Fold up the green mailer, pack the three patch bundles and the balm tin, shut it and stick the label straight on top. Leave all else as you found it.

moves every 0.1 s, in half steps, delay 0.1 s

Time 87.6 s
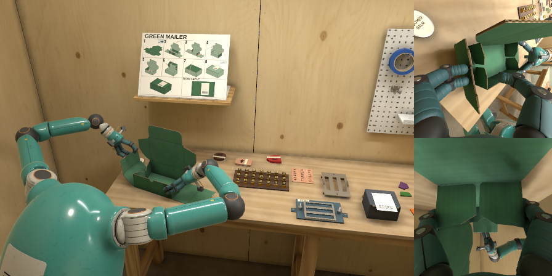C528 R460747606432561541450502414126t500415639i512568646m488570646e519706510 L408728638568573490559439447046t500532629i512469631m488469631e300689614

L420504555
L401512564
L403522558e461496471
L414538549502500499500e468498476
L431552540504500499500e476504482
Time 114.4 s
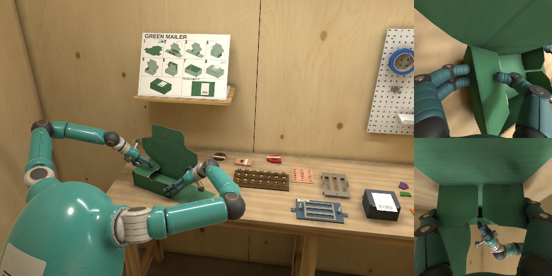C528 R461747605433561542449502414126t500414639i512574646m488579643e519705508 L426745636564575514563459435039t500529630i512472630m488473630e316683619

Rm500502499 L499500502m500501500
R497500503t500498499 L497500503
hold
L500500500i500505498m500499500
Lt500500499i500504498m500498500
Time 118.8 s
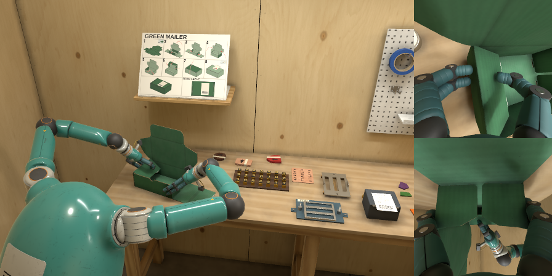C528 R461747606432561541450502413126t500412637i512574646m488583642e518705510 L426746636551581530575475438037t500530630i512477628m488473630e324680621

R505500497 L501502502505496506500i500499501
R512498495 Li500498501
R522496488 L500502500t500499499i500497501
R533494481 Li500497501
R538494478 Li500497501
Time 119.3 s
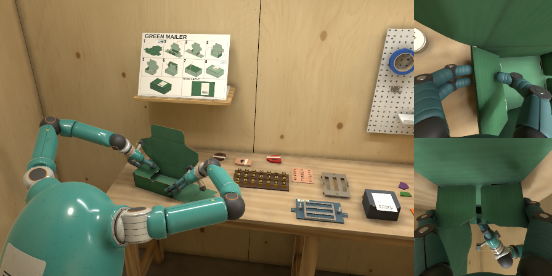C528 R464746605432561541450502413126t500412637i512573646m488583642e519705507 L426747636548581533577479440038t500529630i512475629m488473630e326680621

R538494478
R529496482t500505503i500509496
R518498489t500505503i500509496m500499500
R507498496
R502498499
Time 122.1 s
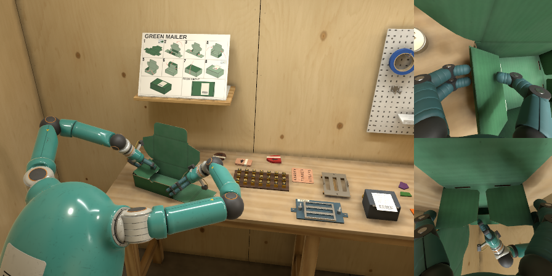C528 R464747607431562537453500412126t500411637i512589637m488589637e518707511 L426747636548582533577479440039t500529629i512473630m488473630e326680621

Rt500502501i500498501m500499500
Rt500504502i500496502m500496502
Rt500504502
Rt500505503i500496502m500495503
Rt500505503i500496502m500495503
Rt500506503i500496502m500494503 Lt500499501
Rt500507503i500496502m500494504
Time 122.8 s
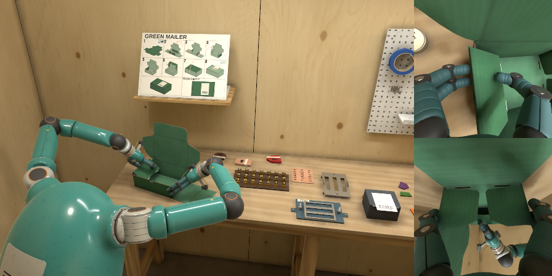C528 R464747607431562537453500412126t500415639i512582641m488587638e518707511 L426747636548582533577480440039t500529629i512472630m488473630e326680621

Rt500507504i500496502m500493504
Rt500507503i500495502 L500500500
Rt500508504i500494503m500493504
Rt500509504i500493503m500493504 Lt500501500
Ri500493503m500493503
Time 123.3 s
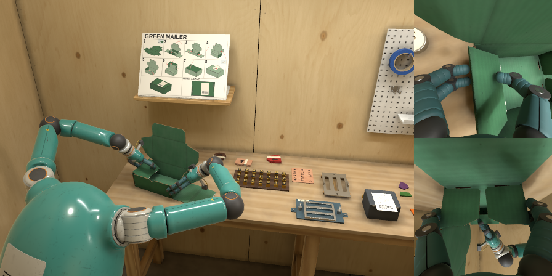C528 R464747607431562538453500412126t500421642i512579643m488582641e518707511 L426747636548582533577480440039t500528630i512472630m488473630e326680621

Rt500509504i500492504m500493504
Rt500506502m500496502 Li500500501
Rt500506503i500493504m500496503 Lm500504500
Rt500503502i500495503m500498502 L500504500502498501500t500499500m500507501
Rt500501501i500496502m500499501 L501506502504496501500t500496499i500503499m500501500
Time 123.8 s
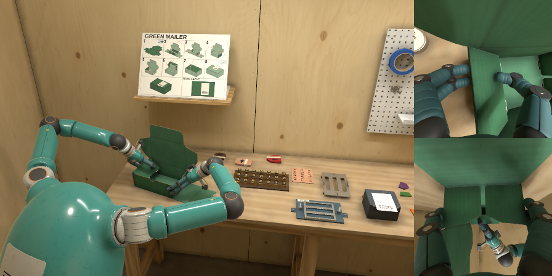C528 R464747607431562537453500412126t500423643i512577644m488580643e518706511 L426747636547581533577480440040t500529630i512471631m488474630e326680621

Rt500500501i500497501m500500501 L503510505506492502500t500493498i500505498m500502499
Ri500498501 L500514506508490502500t500491497i500507497m500503498
Rt500501500i500499500m500499500 L498514508511490505500m500505498
Rt500502500 L498514508512490508500m500505498
Ri500499500m500499500 L496512507514488508500t500495499i500505500m500506499
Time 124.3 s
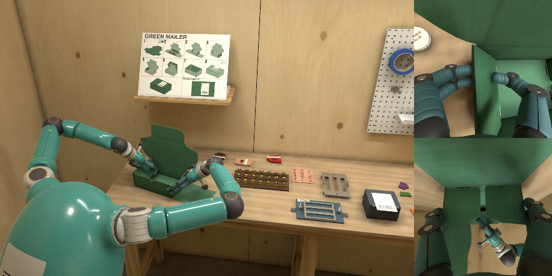C528 R464747607431562537453500412126t500420642i512578644m488581642e518707511 L426749638541580544583488445026t500522627i512478628m488478628e331681622

Rt500501501i500500501 L496512507514488508500t500495499i500505499
L498510506512490508500t500494499m500504500
Ri500500501 L498510506510492507500t500494499i500504500m500504500
L496510505506494506500m500505499
Ri500500499 L496510505505494504500t500495499i500505499m500505499
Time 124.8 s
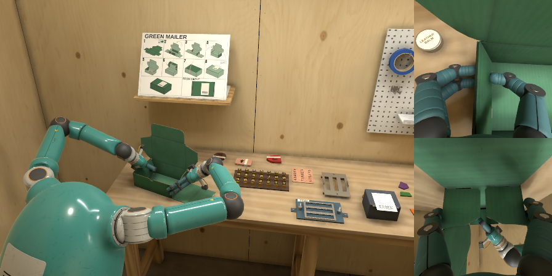C528 R464747607431562537453500412126t500419643i512579645m488582642e518707511 L425751639532577555587499451018t500518627i512482629m488482628e337681622

Lt500494499i500505499m500506499
hold
Lt500494499i500504499
hold
Lt500496500i500503500m500503500
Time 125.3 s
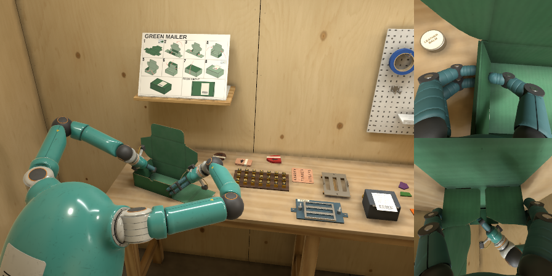C528 R464747607431562537453500412126t500419643i512578644m488582642e518707511 L425751639531576557588500453015t500517627i512484628m488484628e338681622

Lt500497500i500502500
Lt500496499
Lm500504499
Li500503499
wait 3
L499508502496504499500
L499508502495506496500
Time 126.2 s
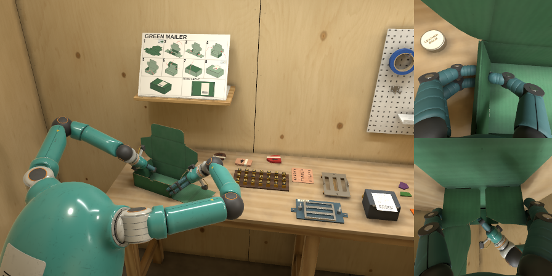C528 R464747607431562537453500412126t500419643i512578644m488582642e518707511 L425751639532576556588499452015t500517627i512484629m488484629e337681622

L499512502497504495500t500495498i500504499m500505499
L499518502497504497500
L499526502
L500532500
L500532500500500500500
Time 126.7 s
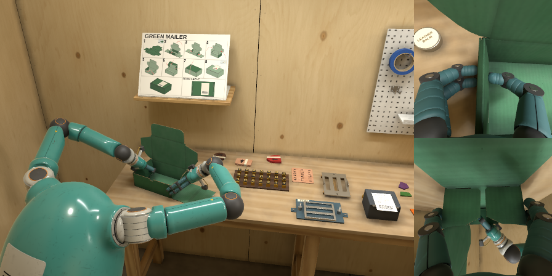C528 R464747607431562537453500412126t500419643i512578644m488582642e518707511 L425754640535576554586496450014t500516627i512485628m488484629e335683623

L500530500e508508502
L500530500e508508502
Rm500499501 Lt500496500
hold
Li500504500
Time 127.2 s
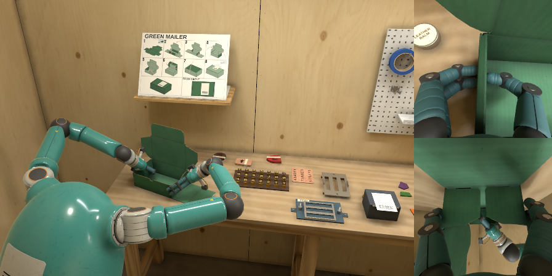C528 R464747607431562537453500412126t500419643i512578644m488582642e518707511 L425755640534578553587496450010t500512627i512485628m488485629e336683623

Lt500498499m500505499
hold
hold
hold
L500530500
L500534500
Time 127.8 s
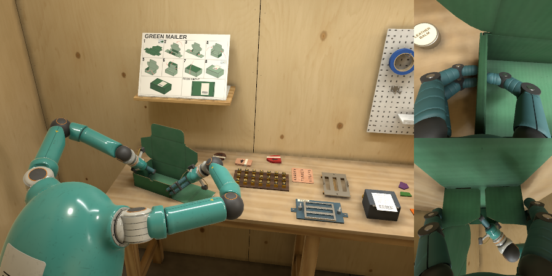C528 R464747607431562537453500412126t500419643i512578644m488582642e518707511 L425755640534578553587496450009t500512627i512486629m488485629e336683623

L500538500
hold
hold
hold
hold
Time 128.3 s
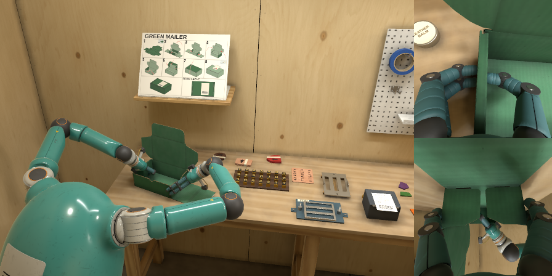C528 R464747607431562538453500412126t500419642i512579644m488583642e518707511 L425755639534579552587496450008t500511626i512485629m488485629e336683623

L501532502
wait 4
L501534502
L501536502
L499538502
hold
hold
L501538502
hold
hold
L501530502t500498499i500505498m500506498
L499524502507500496500t500497499i500506498m500507498
L494518505510496501500
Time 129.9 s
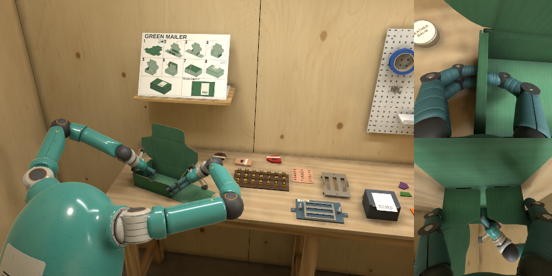C528 R464747607431562538453500412126t500419642i512579644m488583642e518707511 L424756639533579552587496451008t500510626i512486629m488485629e336683623

L492514506513492506500t500495498i500508497m500508497
L492514506511494503500m500508497
L494514505508498500500t500493497
L496520505i500506498
L497526503t500492497m500506498
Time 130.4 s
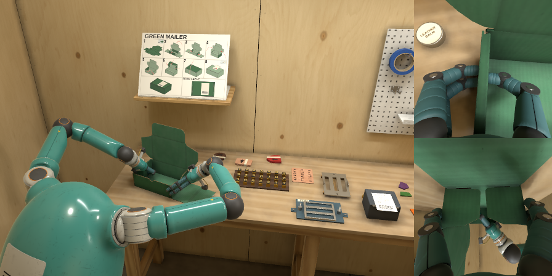C528 R464747607431562537453500412126t500419642i512579644m488583642e518707511 L423755640528578556588501453005t500511627i512489629m488488629e339683623

L496530505t500493497i500506497m500507497
L496534505
hold
hold
hold
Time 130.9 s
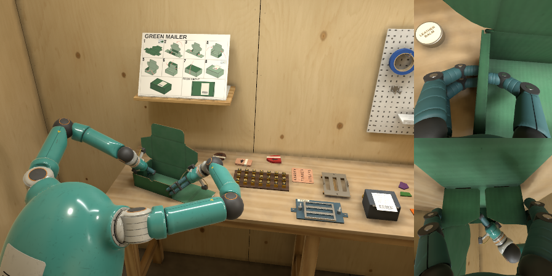C528 R464747607431562537453500412126t500418642i512579643m488583642e518707512 L424756640528578555589501453004t500510627i512489629m488488629e339683623

Rt500502501
Rt500501500m500499500
Rt500499499i500501499m500501499
Rt500497498i500503498m500503498
Rt500496498i500504498m500504498
Rt500495497i500505497m500505497
Rt500490493i500511493m500509494
Rm500507494
Rt500495495m500504496
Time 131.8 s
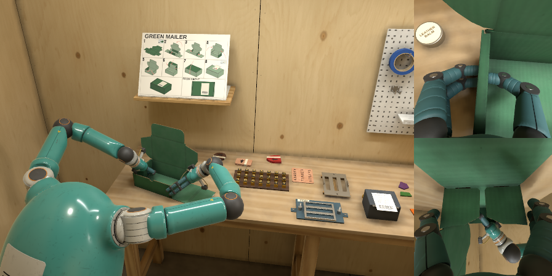C528 R464747607431562537453500412126t500410636i512587638m488590637e518707511 L424756640528578556589501453004t500510627i512489629m488488629e339683623

hold
hold
hold
R503502503
R508502500
R516502495
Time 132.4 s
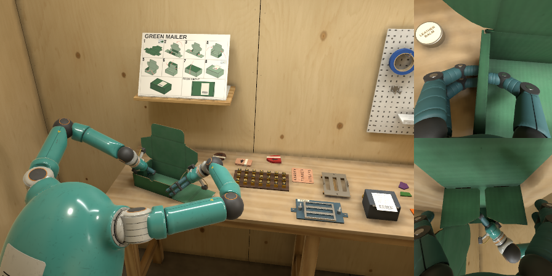C528 R464747607431562537453500412126t500407633i512592635m488592634e518707511 L424756640528578555589501453004t500510627i512489629m488488629e339683623

R532502485
R545502476
R555500469498500499500
R559496466499500498500
R562486462496502493500
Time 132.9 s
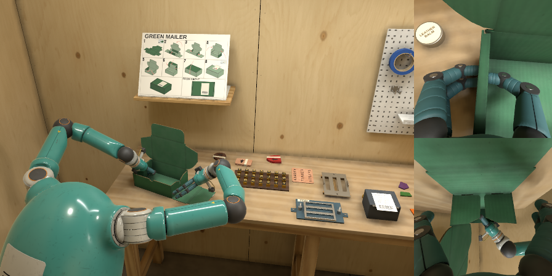C528 R475746600431562537453500412126t500407633i512592635m488592634e520705503 L424756640528578555589501453004t500510627i512489629m488488629e339683623

R563476458493502488500
R561468456490502484500
R556468459490502484500
R542476471491502487500
R526486485494502492500
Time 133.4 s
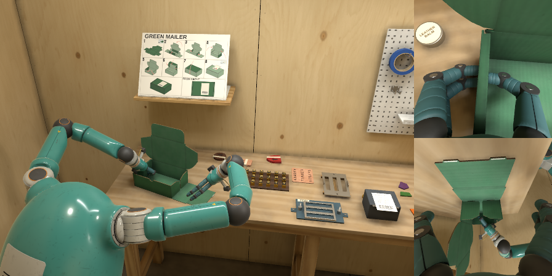C528 R492739587441573534451501413126t500407633i512592635m488592634e521697493 L424756640528578556589501454004t500510627i512489629m488488629e339683623

R512496495
hold
hold
hold
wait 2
R502504507
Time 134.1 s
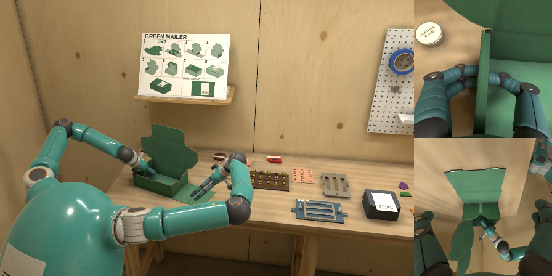C528 R493738586442574534450500413126t500407633i512592635m488592634e521696492 L424756640528578556589501454004t500510627i512489629m488488629e339683623

hold
hold
R501502504
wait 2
Rt500502502i500499501m500498502
Rt500507506i500493505m500493506
Rt500513510i500487509m500487510
Rt500515510i500485510m500484510
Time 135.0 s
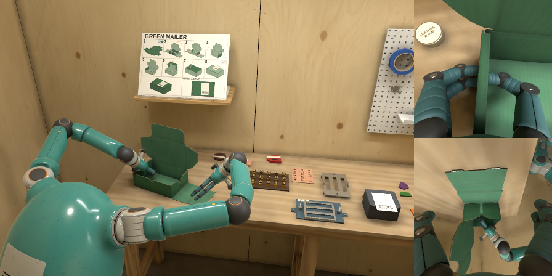C528 R494738587442574534450500413126t500411637i512588638m488589638e521696493 L424756640528578556589501454004t500510627i512489629m488488629e339683623

Ri500488507m500487507
hold
Rt500503501
hold
Rt500503500i500497500m500497500 Li500506498m500506498
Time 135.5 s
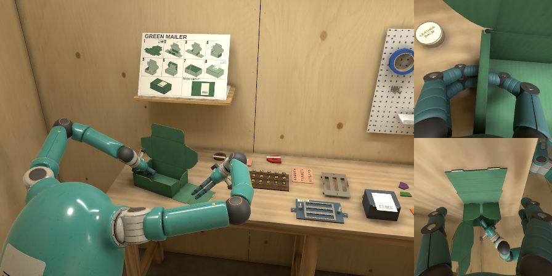C528 R494738587442574534450500413126t500426645i512573647m488573647e521696493 L424756640528578556589501454004t500510627i512489629m488488629e339683623

R501502504501496498500t500511500i500489500m500488500 L496532505t500498499i500502499m500503499
R501504504504490495500t500512500i500488500m500488500 L496528505504498499500t500501500i500499500m500499500
R503504505507482490500t500511500i500489500m500489500 L497522503502500501500t500502500i500498500m500498500
R503504505510474486500t500508500i500489500m500489500 L499512504501502502500t500503500i500497500m500497500
R501502504512468483500t500506500i500489500m500488500e497494516 L499502504499502502500t500504501i500496500m500496500
R501504502514466481500t500505500i500489500m500488500 L501492504499502502500t500512503i500490501m500490501
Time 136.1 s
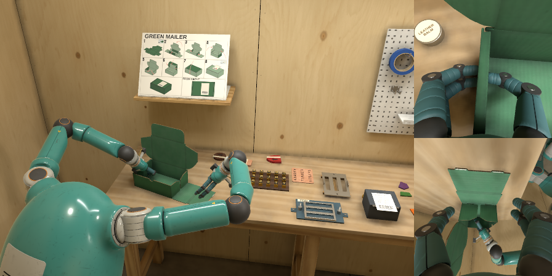C528 R494739587444578528469512406096t500442646i512555647m488554647e521696496 L423756640526581553588503453011t500514627i512486629m488485629e339682623

R501504502514466481500t500505500i500489499m500488498 L501486502497500503500t500518502i500484501m500484501
R501504502514466481500t500507500i500488495m500488493 L504482495494500505500
R499502502514466481500t500508499i500488489m500487487 L502486492494500506500
R499504502514466481500t500509498i500487485m500489486 L500496487491498510500
R501504502514466481500t500509495i500496493m500497493 L498500485490498514500
